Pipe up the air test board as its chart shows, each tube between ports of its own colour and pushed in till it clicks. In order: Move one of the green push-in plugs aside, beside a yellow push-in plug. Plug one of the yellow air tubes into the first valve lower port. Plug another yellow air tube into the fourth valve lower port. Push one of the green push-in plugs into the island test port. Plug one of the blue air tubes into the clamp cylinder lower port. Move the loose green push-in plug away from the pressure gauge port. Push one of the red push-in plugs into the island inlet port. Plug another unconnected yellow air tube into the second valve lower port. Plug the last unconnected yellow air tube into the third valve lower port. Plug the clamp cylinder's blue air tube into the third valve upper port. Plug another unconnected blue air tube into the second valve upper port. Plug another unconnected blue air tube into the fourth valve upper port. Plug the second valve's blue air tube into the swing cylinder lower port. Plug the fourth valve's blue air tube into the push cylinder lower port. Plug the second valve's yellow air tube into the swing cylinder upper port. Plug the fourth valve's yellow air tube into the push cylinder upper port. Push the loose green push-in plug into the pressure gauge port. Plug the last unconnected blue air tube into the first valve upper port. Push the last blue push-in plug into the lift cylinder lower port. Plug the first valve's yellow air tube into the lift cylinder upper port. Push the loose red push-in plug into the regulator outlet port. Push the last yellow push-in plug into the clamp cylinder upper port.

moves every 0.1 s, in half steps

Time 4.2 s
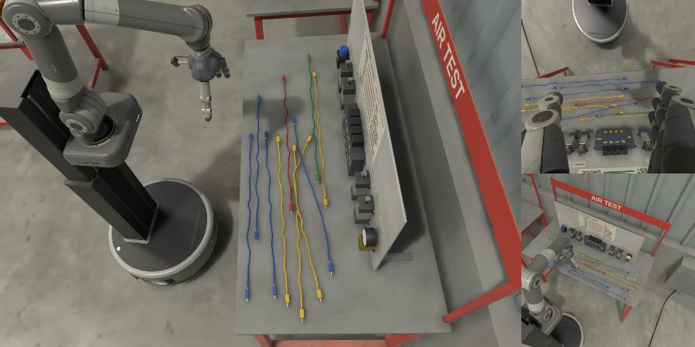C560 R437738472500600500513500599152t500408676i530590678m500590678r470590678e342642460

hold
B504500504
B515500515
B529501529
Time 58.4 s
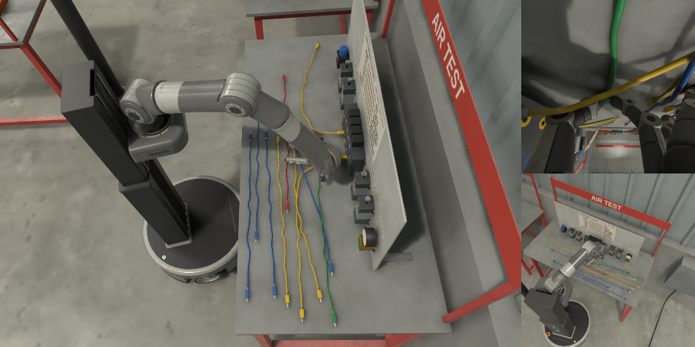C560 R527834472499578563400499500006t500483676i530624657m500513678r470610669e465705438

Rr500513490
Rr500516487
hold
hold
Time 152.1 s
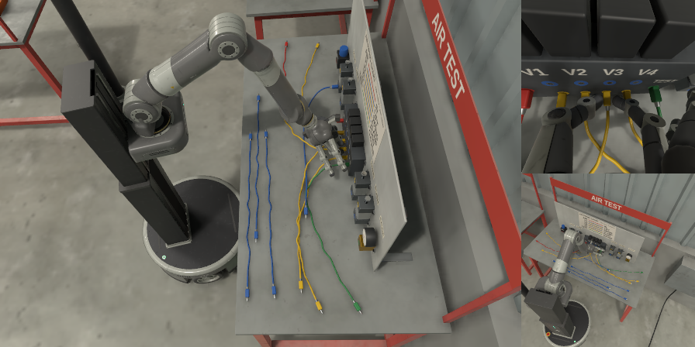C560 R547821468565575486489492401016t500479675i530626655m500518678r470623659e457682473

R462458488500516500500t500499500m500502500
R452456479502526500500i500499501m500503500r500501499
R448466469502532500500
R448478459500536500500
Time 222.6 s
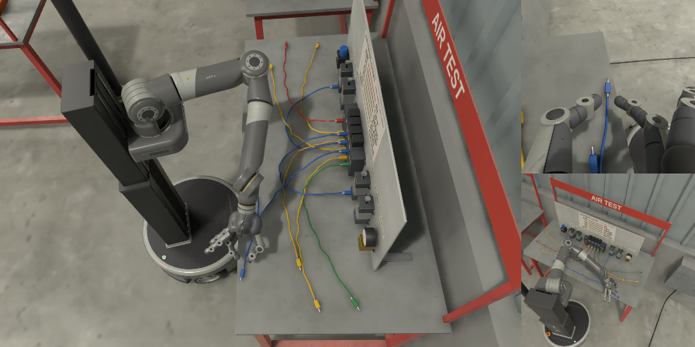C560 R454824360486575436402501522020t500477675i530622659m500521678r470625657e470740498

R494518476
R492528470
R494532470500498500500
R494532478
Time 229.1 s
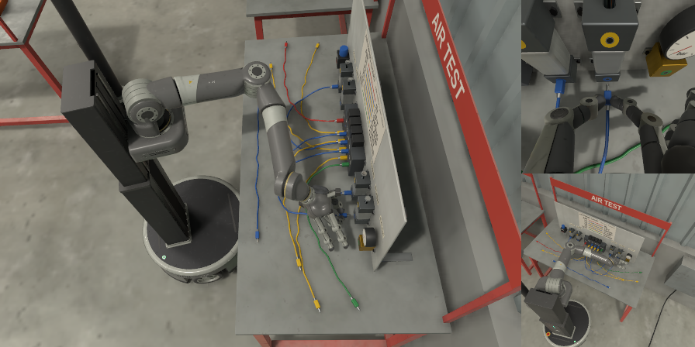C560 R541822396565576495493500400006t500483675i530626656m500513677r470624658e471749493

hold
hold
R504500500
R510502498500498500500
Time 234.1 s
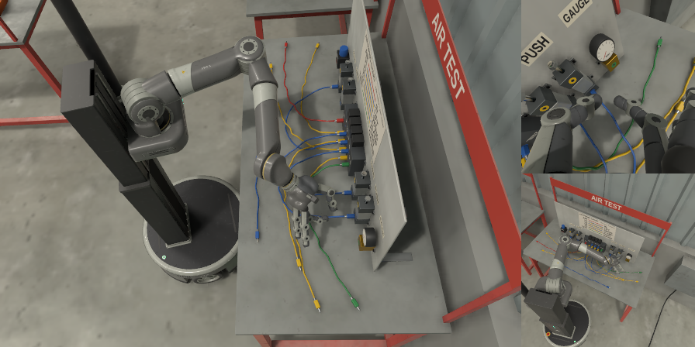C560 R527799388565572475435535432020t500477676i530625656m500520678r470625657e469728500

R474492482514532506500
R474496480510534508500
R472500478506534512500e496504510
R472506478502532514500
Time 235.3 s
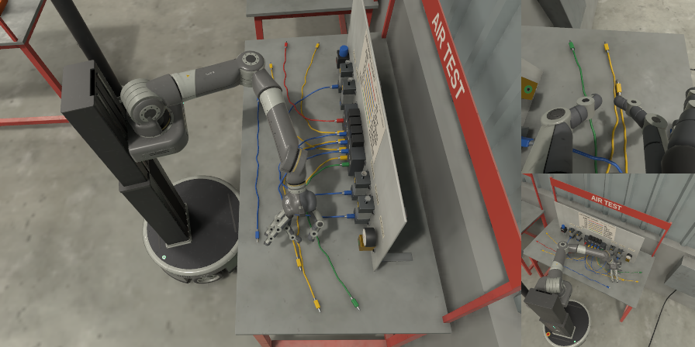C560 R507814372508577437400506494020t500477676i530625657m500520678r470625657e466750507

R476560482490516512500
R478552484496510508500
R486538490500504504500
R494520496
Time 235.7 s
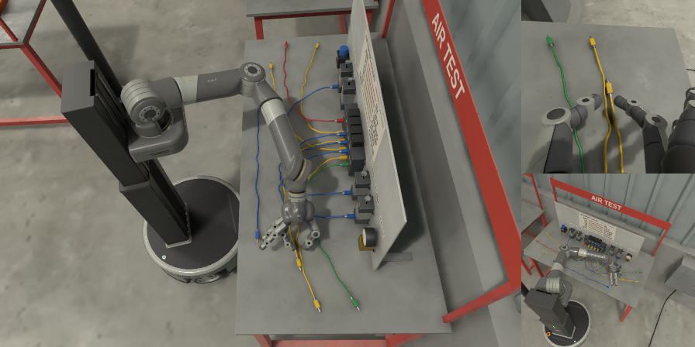C560 R503824369500576434400500501020t500477676i530625657m500520678r470625657e465761505

R498506500500500502500
hold
hold
R500508486500508500500
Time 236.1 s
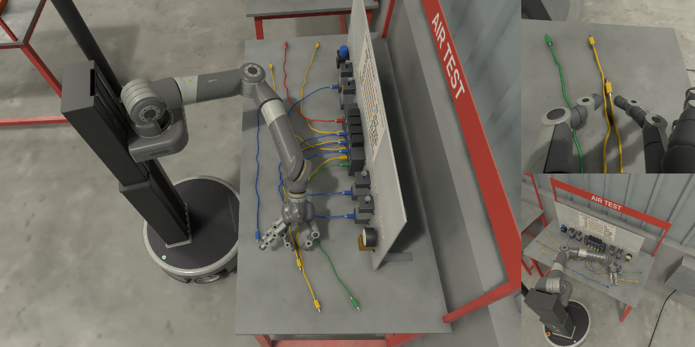C560 R503824368499575434400500502020t500477676i530625657m500520678r470625657e465761504

R502518474500516500500
R502528468500518500500
R502532470500516500500
R502532478500516500500
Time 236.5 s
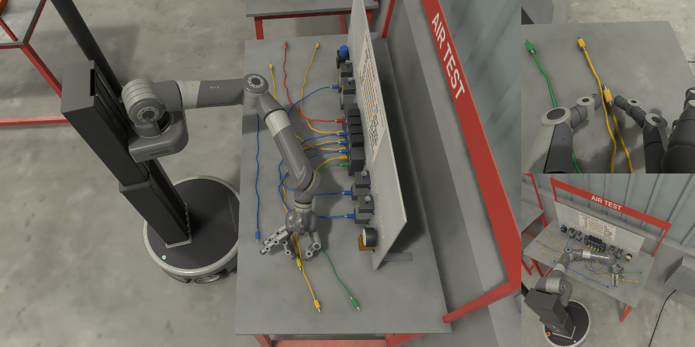C560 R503829362491575435401500514020t500477676i530625657m500520678r470625657e467766496

R502530484500514500500
R502524492500510498500
R500516498
R500508500
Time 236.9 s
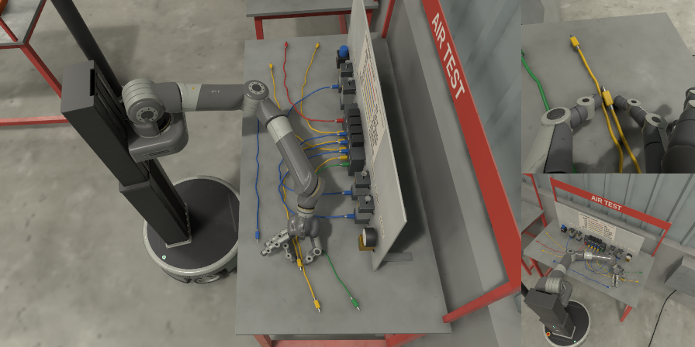C560 R503834360486575436402501521020t500477676i530625657m500520678r470625657e467769491

Rt500499500
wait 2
Rt500504501m500495500
hold
Rm500494500
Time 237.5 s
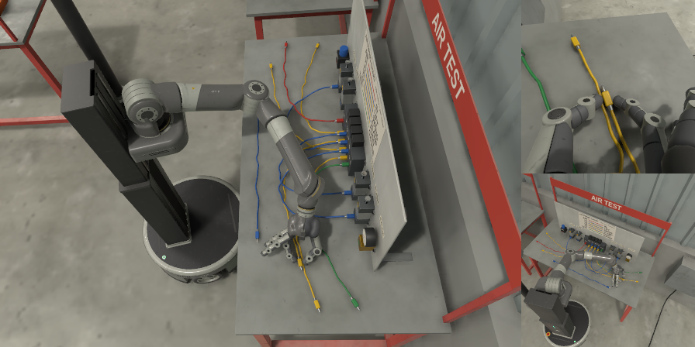C560 R503834360487575435402501521015t500479676i530625657m500518678r470625656e467769491

Rt500505500m500494500
Rt500502499m500498499
R496508500502502502500t500514495i500496503m500481492r500496503
Rt500525488i500493506m500465480r500493506
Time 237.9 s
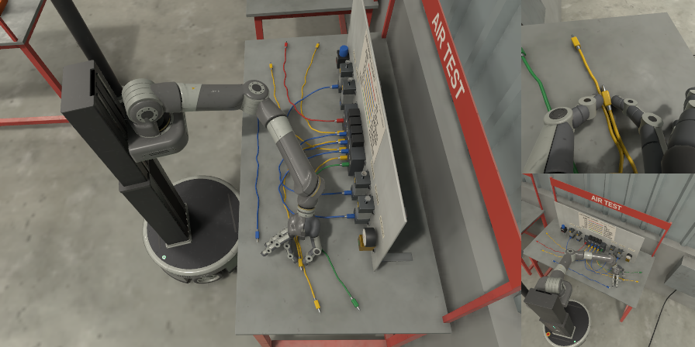C560 R503834360486575436402501521010t500480676i530624657m500514678r470624657e467769491

R498508500t500534483i500493506m500455471r500493506
Ri500492506r500492506
Rt500532483i500492506r500492506
Ri500492505r500492506
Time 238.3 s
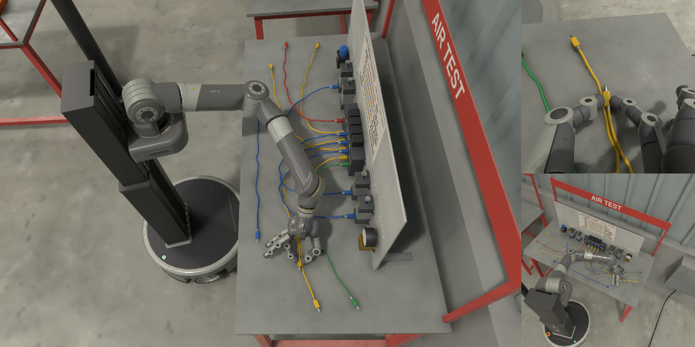C560 R503834360485575436402500522007t500482676i530614665m500512677r470621660e467769491

Ri500492505r500492506
Ri500492505
Ri500513490r500509492
Rr500511490
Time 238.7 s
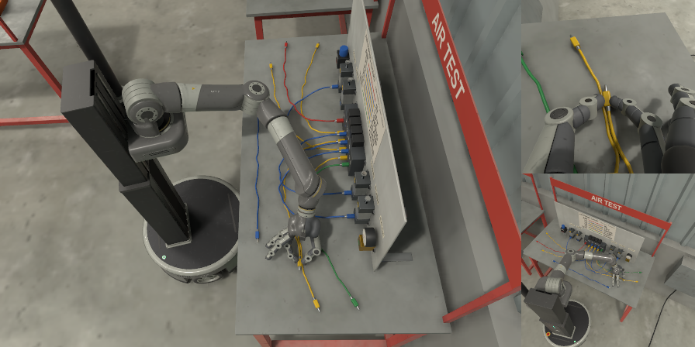C560 R503834360485576436402499522007t500482676i530609668m500512677r470621660e467769491

Ri500514489
Rt500531484i500507495r500504496
Rr500499501
Ri500503498r500497503
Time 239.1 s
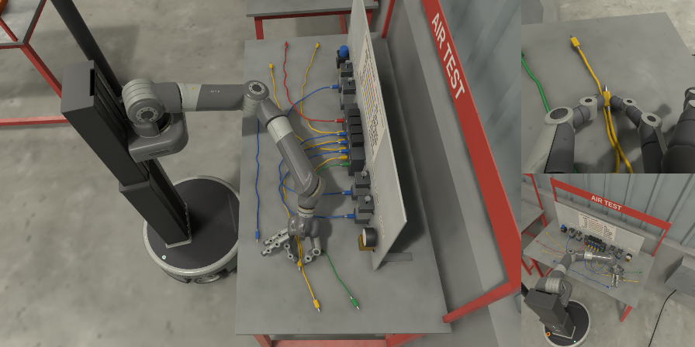C560 R503834360486575436402500522007t500482675i530625657m500512677r470629652e467769491

hold
hold
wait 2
Rt500494500i500499501m500509501r500498502
R500506500t500493501m500512502
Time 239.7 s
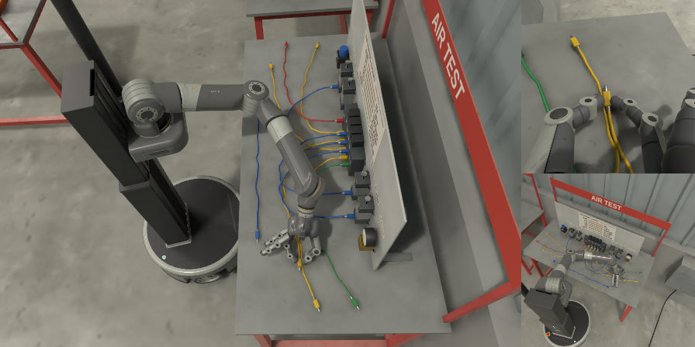C560 R503834360486575436402500522011t500481675i530626656m500515677r470626656e467769491

R500504500t500492501i500499501m500513502
Rt500492502m500508501
R502500500t500493502m500501500
Rt500494501m500497499
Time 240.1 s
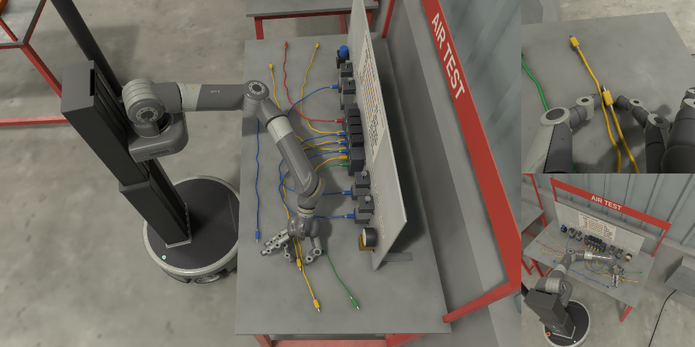C560 R503834360486576436402500522025t500476676i530625657m500524679r470625656e467769491

R502498500t500502499i500499501m500492497r500498502
R500492502t500510497i500496504m500485495r500494505
R500476502500498500500t500517494i500492507m500479491r500493506e500494506
R500462508500496500500t500516494i500491507m500480492r500492506
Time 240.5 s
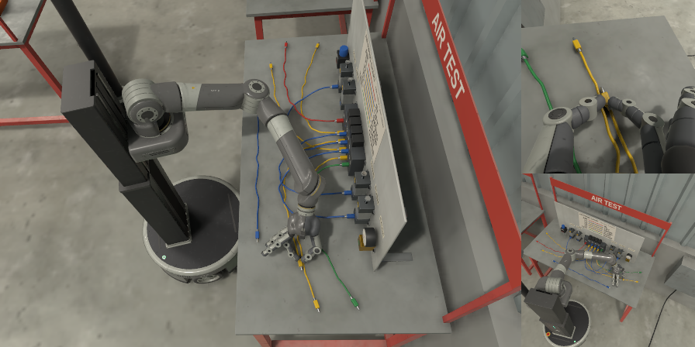C560 R503830361486576436402500521000t500486672i530620662m500506672r470619661e467768492

R500458522500490500500t500494503i500504497m500511505r500504496
R502462538500484500500t500490504
R504476540500484500500
R502492532500486502500r500503498
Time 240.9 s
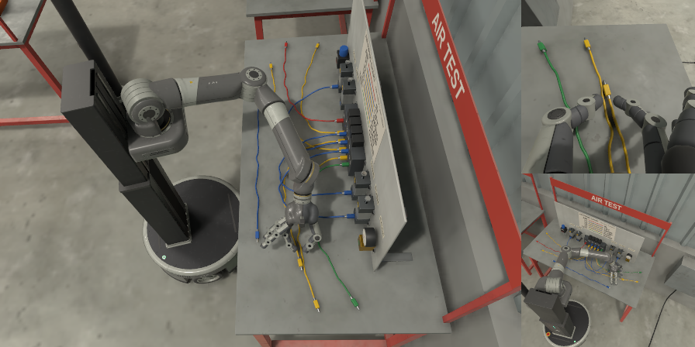C560 R504824368494576435400500510018t500478676i530624657m500520678r470624657e466763501

R500500516
R500500504500498500500
R500500500
hold
R500502498
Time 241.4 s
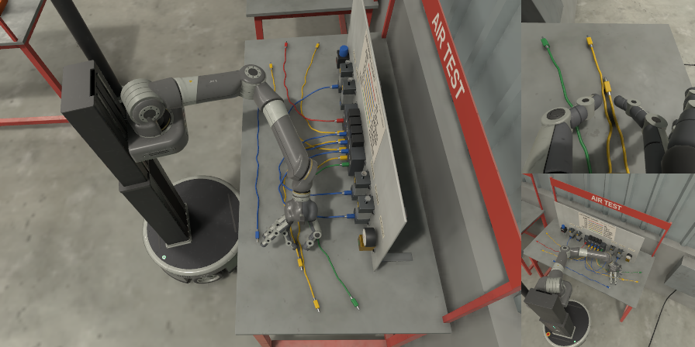C560 R504824369495576435400500508020t500477676i530624657m500520678r470625657e465762503

R498510486500496500500
R498518472500490500500
R498526466500488500500
R498532468500488500500
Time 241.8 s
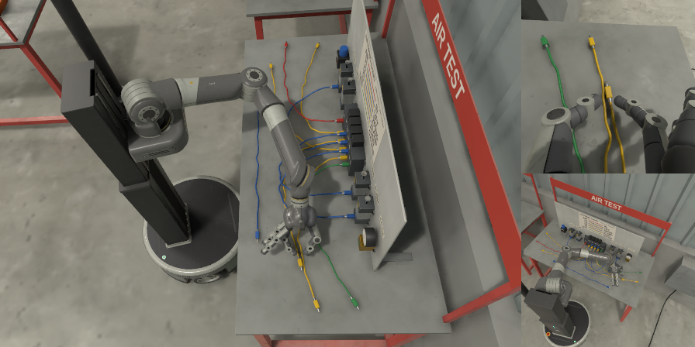C560 R504827364499576435400500502020t500477676i530624657m500520678r470625657e466763500

R498534478500488500500e500518484
R500530486500490498500
R498524492500494498500
R498516496498496500500
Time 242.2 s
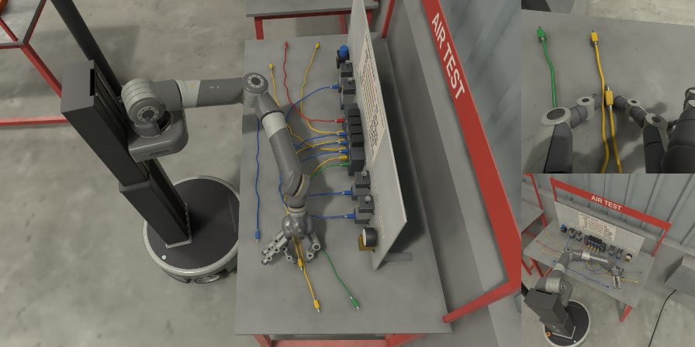C560 R504834360503576435400500495020t500477676i530624657m500520678r470625657e466766496

R500510500
hold
hold
Rt500504501m500495500
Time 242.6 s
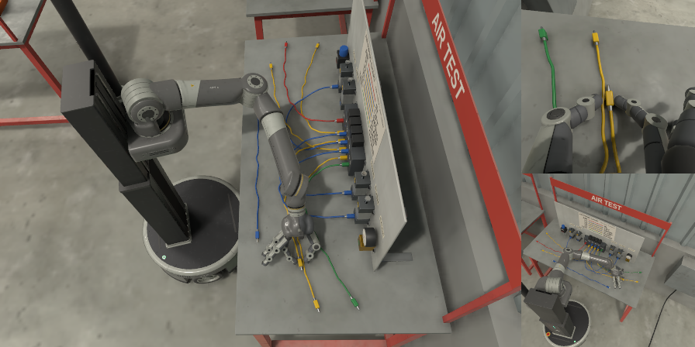C560 R504834360504575434400500494019t500478675i530624657m500520678r470625657e466766497

hold
Rt500504500m500495500
Rt500506500m500494500
R496510500m500499500
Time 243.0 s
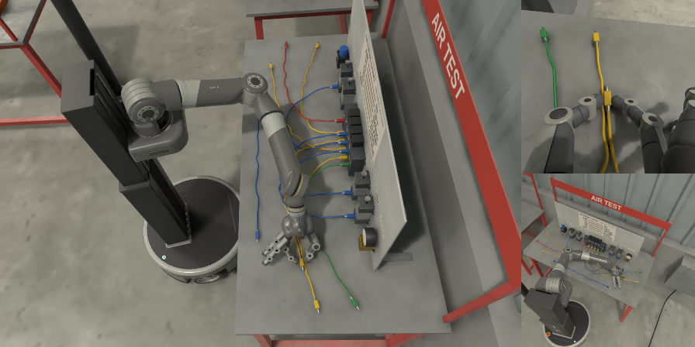C560 R504834360505575434400501493012t500480677i530624657m500515679r470625656e466766497

Rt500506500
Rt500513495i500497503m500481492r500497503
Rt500524488i500493506m500464481r500493506
Rt500532482i500493506m500453470
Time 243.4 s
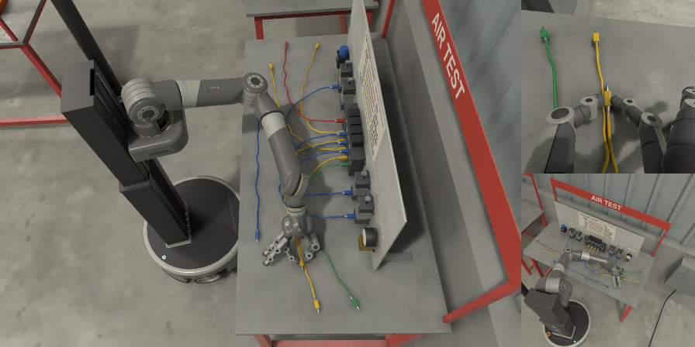C560 R504834361505575434400500494007t500483676i530620661m500513678r470623658e466766497

Ri500492506r500492506
Ri500492506r500492506
R498510500502500500500i500492506
Ri500492505r500492506
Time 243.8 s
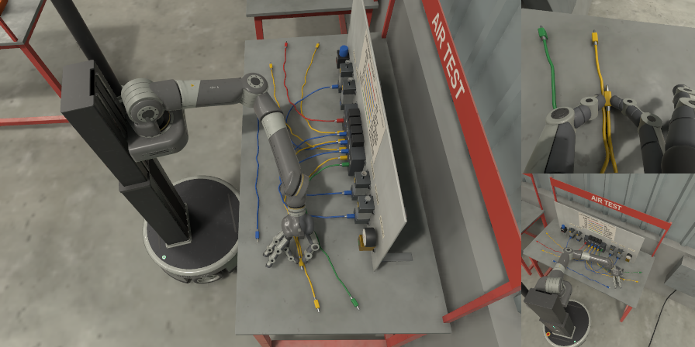C560 R504834360504575434400499494006t500483676i530611668m500513678r470621660e466766497

Ri500492505
Ri500492505
Ri500492505r500492506
Ri500515489r500508493
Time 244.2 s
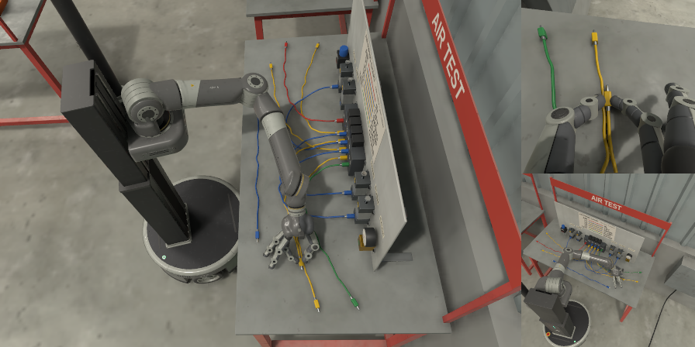C560 R503834360504575434400499494006t500483676i530602673m500513678r470620661e466766497

R500510500i500517488r500512489
Ri500517488r500512489
Ri500512490r500506494
Rr500498502
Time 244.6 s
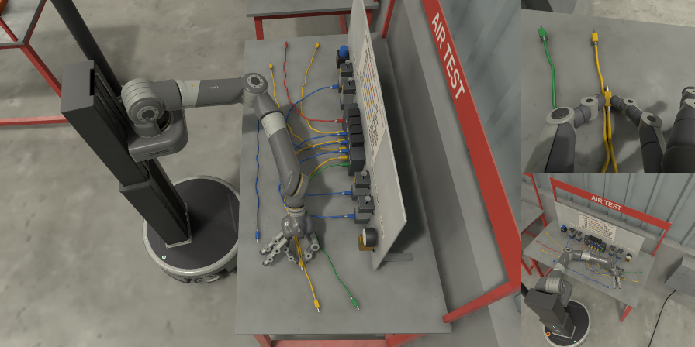C560 R504834360504575434400500494006t500484675i530623658m500513678r470632650e466766497

Rr500496504
hold
hold
hold
hold
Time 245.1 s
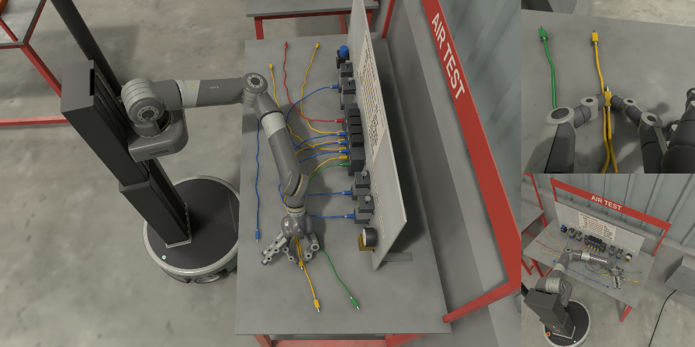C560 R504834360505575434400500494006t500484675i530626656m500513678r470625656e466766497

R496490502
R492472506
R476460520500496500500
R456462537500492500500
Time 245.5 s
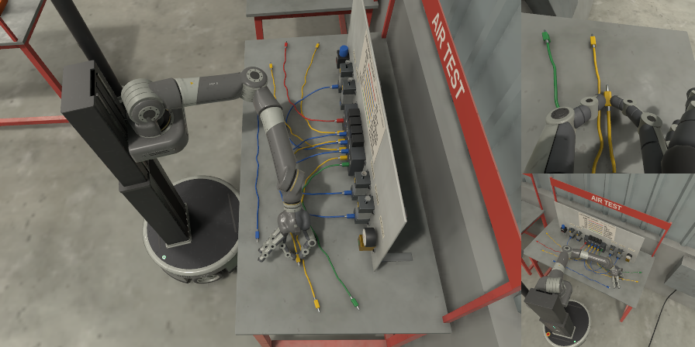C560 R501829362505575435400500492006t500484675i530626656m500513678r470625657e466762500

R437472551500488500500e477478564
R427480559500486500500e467490572
R429482563500486502500e461494572
R445480567500482502500e457494569
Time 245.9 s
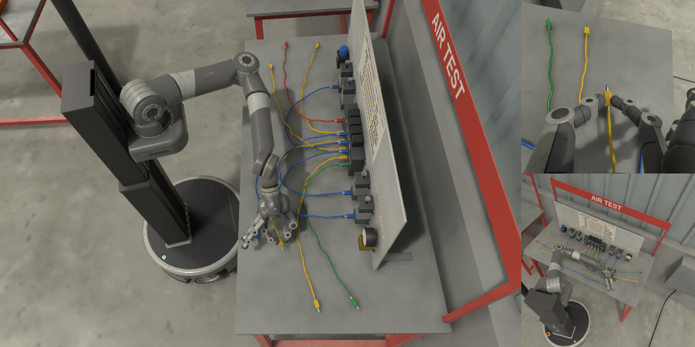C560 R485823377513575435402500480006t500484675i530626656m500513678r470625657e459759516

R495476560502476500500e467488552
R543468551502470500500e482482530
R563466545502466502500
R561466543500466502500
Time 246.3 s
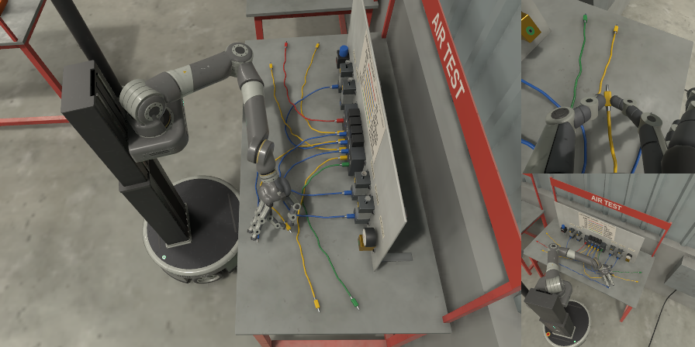C560 R494816389528576441410500457006t500484675i530626655m500513678r470625657e454756525

R558460541500466500500
R556460541502464500500
R554460537502464500500e502476504
R552458535500466498500e502478502
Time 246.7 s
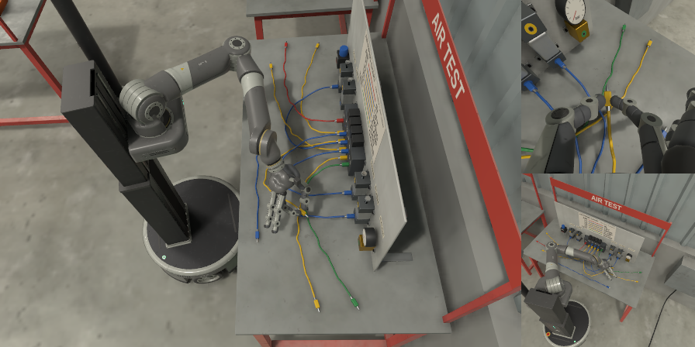C560 R506807398542576450425499434006t500484675i530626655m500513678r470625657e453750528

R552456537500466498500e504470500
R552456537502464500500e510464492
R552460535502464500500
R554462535502466500500
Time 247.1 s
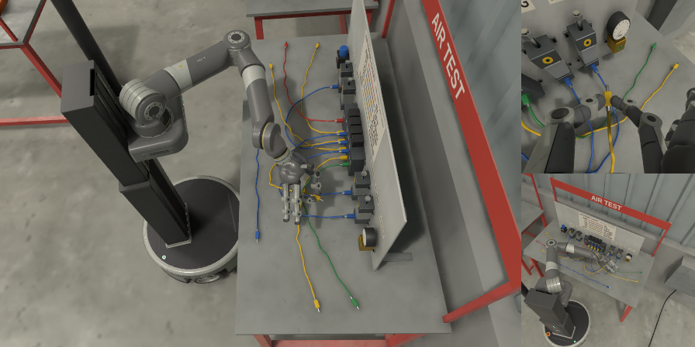C560 R518798406554576464445499416006t500484675i530626655m500513678r470625657e454743527

R554468537502466500500
R556472537502464498500
R556480537502466498500
R556490537500466500500e514480478
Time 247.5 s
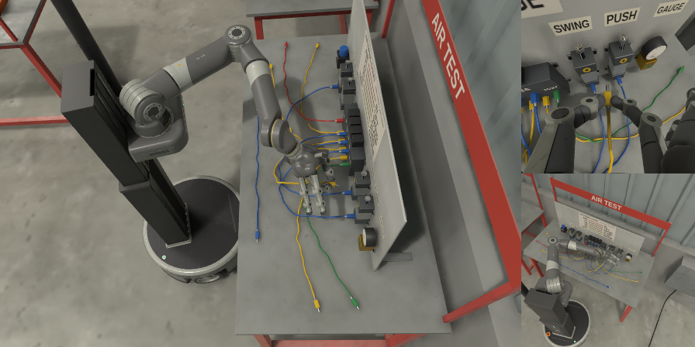C560 R531792415562576480469500405006t500484675i530626655m500513678r470625657e457734523

R554508533500470500500e516500476
R548522525502476500500
R536530512502484500500
R522530504500490500500
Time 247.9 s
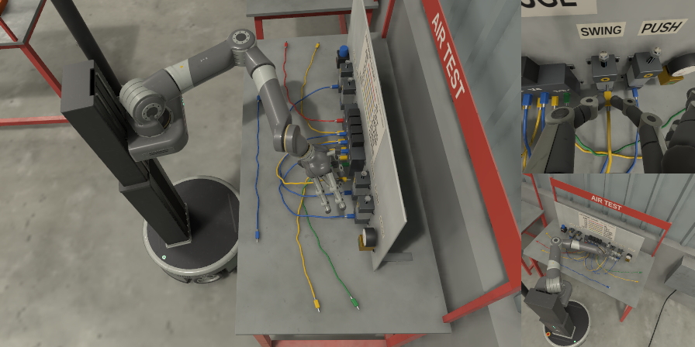C560 R541797420564576490485500401006t500484675i530626655m500513678r470625657e460735518

R510518502
hold
R498500500
hold
